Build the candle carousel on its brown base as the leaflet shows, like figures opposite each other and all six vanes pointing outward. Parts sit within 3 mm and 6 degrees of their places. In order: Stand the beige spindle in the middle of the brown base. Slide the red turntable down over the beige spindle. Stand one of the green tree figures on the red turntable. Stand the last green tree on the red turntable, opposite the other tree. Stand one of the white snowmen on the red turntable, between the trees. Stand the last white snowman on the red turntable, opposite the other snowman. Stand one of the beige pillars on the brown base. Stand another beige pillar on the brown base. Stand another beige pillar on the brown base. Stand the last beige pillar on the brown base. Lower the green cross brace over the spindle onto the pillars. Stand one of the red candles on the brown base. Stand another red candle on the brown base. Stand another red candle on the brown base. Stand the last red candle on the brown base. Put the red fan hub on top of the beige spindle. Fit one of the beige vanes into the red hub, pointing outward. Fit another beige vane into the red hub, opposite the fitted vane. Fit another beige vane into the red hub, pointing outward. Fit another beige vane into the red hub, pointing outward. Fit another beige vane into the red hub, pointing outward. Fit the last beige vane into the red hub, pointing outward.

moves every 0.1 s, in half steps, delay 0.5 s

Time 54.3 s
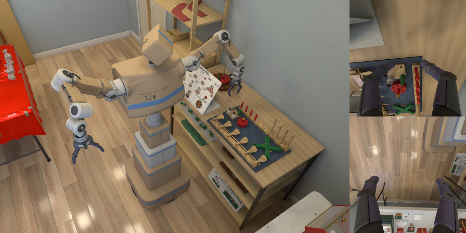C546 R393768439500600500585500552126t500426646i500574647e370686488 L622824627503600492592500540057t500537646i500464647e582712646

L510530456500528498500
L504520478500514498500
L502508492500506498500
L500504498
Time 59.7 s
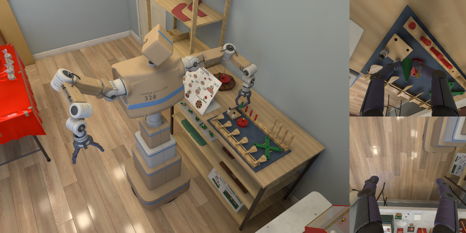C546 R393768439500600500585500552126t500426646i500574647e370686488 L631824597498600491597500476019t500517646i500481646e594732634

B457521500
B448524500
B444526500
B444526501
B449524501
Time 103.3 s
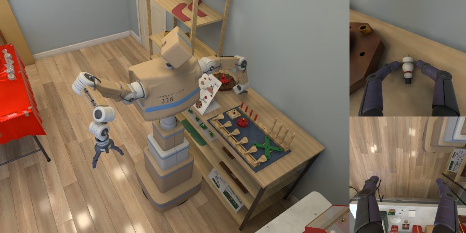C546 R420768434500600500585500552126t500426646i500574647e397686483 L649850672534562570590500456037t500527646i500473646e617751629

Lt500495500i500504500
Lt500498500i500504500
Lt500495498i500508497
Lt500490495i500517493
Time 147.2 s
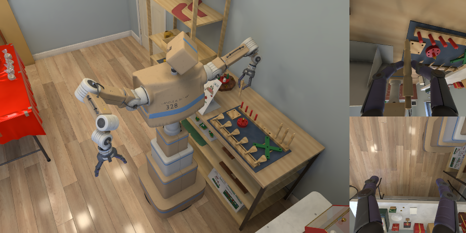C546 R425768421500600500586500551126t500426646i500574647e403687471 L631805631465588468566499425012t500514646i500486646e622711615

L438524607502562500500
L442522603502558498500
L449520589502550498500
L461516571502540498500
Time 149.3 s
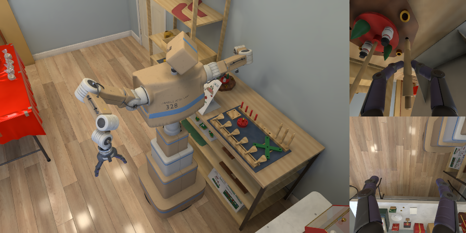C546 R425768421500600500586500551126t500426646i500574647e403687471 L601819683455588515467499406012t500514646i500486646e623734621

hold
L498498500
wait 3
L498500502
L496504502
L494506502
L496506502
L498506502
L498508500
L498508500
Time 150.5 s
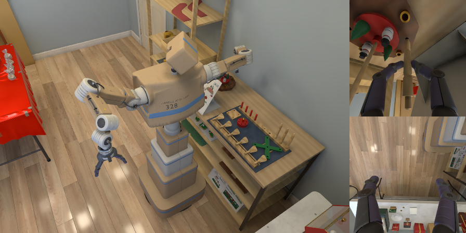C546 R425768421500600500586500551126t500426646i500574647e403687471 L601820683455588515467499406012t500514646i500486646e623734622

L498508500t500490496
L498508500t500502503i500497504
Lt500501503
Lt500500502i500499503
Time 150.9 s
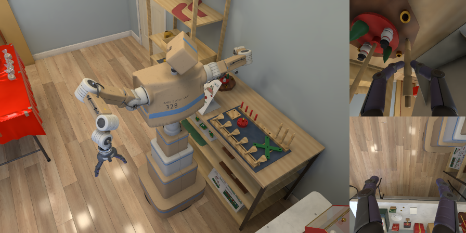C546 R425768421500600500586500551126t500426646i500574647e403687471 L601821683455588515467499406000t500507643i500495643e623735622

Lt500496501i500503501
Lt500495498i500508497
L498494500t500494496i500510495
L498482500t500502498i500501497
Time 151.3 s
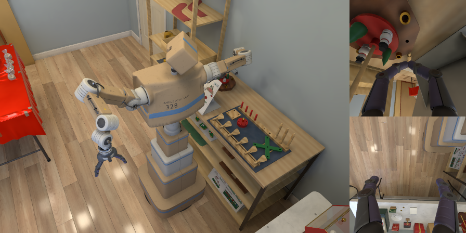C546 R425768421500600500586500551126t500426646i500574647e403687471 L601824683455588515467499406000t500508645i500494645e623736623

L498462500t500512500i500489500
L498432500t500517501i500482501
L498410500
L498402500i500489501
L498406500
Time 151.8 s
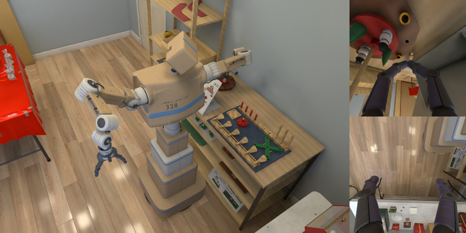C546 R425768421500600500586500551126t500426646i500574647e403687471 L601823683455588515467499406000t500507646i500494646e623736622

L496430500i500498500
L496456498
L496478498
hold
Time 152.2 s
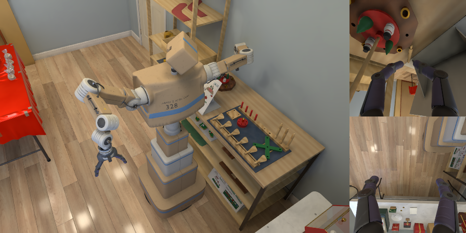C546 R425768421500600500586500551126t500426646i500574647e403687471 L601812683456588515467499406025t500522646i500481646e624732620

hold
hold
B494500500
B480499500
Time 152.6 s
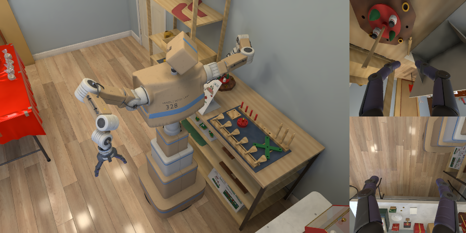C546 R425768421500600500586500551126t500426646i500574647e403687471 L601797683455588515467499406032t500525646i500476647e624730620

B466498501
L490500510 B460498501
B466499500
B480500500
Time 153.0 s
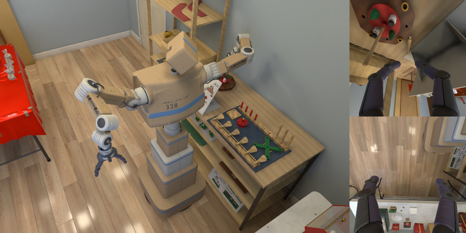C546 R425768421500600500586500551126t500426646i500574647e403687471 L601796683455588515467499406032t500525646i500476647e624730621

hold
hold
hold
hold
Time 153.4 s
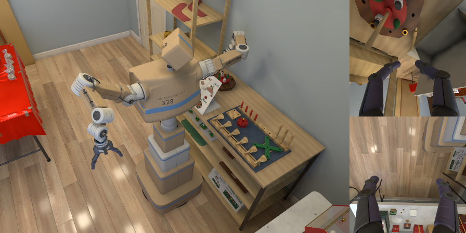C546 R417767434500600500586500551126t500426646i500574647e396687481 L592797695455588514467499406032t500525646i500476647e617731631

hold
hold
hold
hold
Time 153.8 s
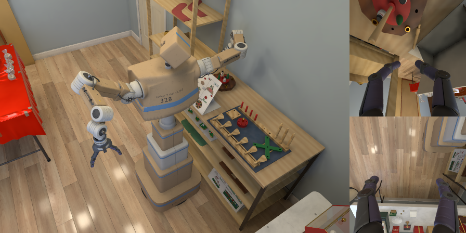C546 R417768434500600501586500551126t500426646i500574647e395686484 L593796696455588515467499406032t500525646i500476647e615730634

hold
hold
L498504490500500498500
L498512478498502494500
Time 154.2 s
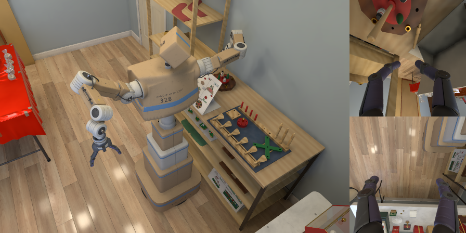C546 R416768435500600500586500551126t500426646i500574647e394687484 L592796697455588514467499406032t500525646i500476647e615731635

L491532464496502488500
L481552460494504482500
L464576467492504478500
L450594481492506474500
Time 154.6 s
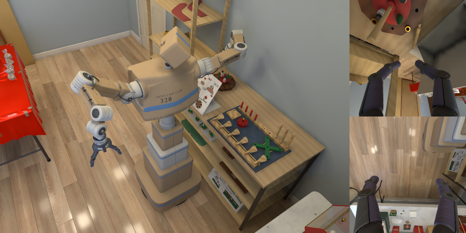C546 R416768435500600500586500551126t500426646i500574647e394687484 L592796697455588515467499406032t500525646i500476647e615731635

L444602497492504474500
L442604507492504474500
L450590509492504478500
L460570507494504482500
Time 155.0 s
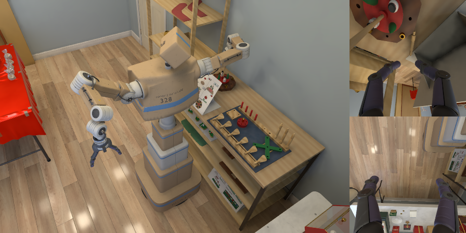C546 R416768435500600500586500551126t500426646i500574647e394687484 L590805689465593512465499406032t500525646i500476647e618727629

L476544502498502488500
L488522500
L494508500500500496500
L498504500
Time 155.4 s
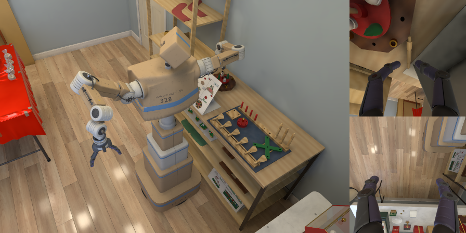C546 R416768435500600500586500551126t500426646i500574647e394687484 L579826688481598507462499407032t500525646i500476647e613736637

hold
hold
hold
hold
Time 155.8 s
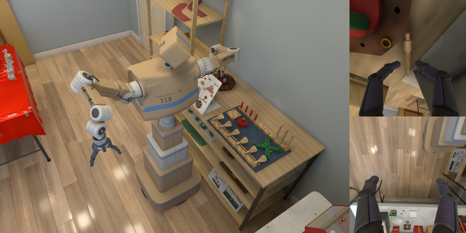C546 R416768435500600500586500551126t500426646i500574647e394687484 L575835689488599505461500408032t500525646i500476647e607744643

hold
L498504502500502500500
L498512502500504502500
L496524500500504502500
L496532500502504502500
L494536502
L496532502
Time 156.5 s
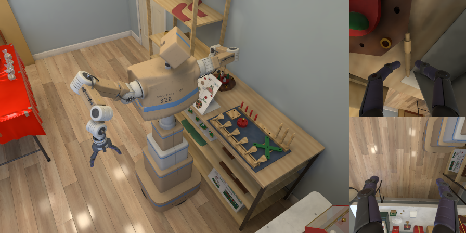C546 R416768435500600500586500551126t500426646i500574647e394687484 L575835689489599505461500408032t500525646i500476647e607744644

L496522502500502500500
L498514502
hold
hold
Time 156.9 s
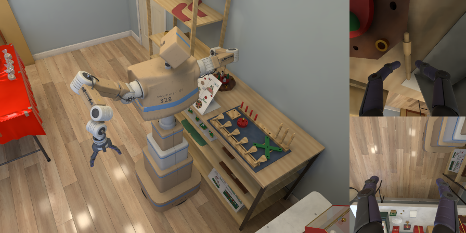C546 R416768435500600500586500551126t500426646i500574647e394687484 L574841689488599505458500409032t500525646i500476647e606746644

hold
Lt500494500i500505500
hold
Lt500494500i500505500
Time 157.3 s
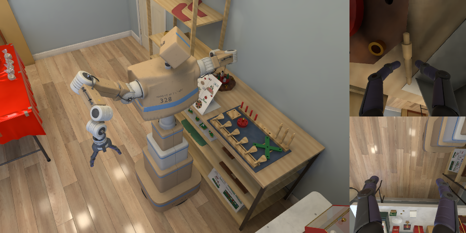C546 R416768435500600500586500551126t500426646i500574647e394687484 L574846690488599506457500410032t500525646i500476647e605749645

Lt500494500i500505500
Lt500494500i500505500
Lt500494500i500505500
Lt500499500i500501500
Lt500494497i500510496
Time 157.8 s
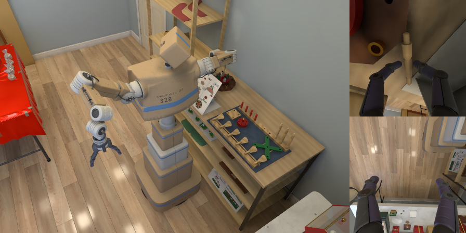C546 R416768435500600500586500551126t500426646i500574647e394687484 L574846690488599506457500410023t500519646i500480647e604749645

Lt500488494i500519492
Lt500483492i500525488
Li500524489
hold
hold
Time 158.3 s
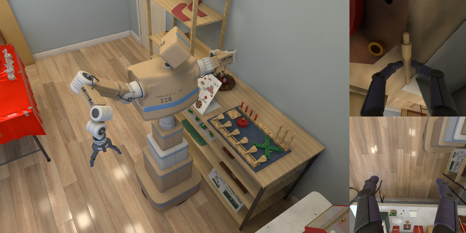C546 R416768435500600500586500551126t500426646i500574647e394687484 L574846690488599506457500410015t500515647i500483647e604749645

Lt500492497i500512496
Lt500501500i500501500
Lt500502500i500498500
Lt500504500i500496500
